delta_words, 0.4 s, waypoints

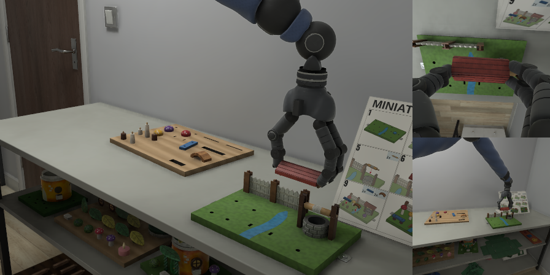R 212 337 874, -1 100 0, 73 1 -68, 94, tips 0 -60 177, 15 57 178, -15 57 178. Base. Camera 475, 1 30 95, 100 -2 0

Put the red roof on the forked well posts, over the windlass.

R right 21 up 1 near 56 tipaway 0 close 15t500522499i500483499m500483499 B500500500
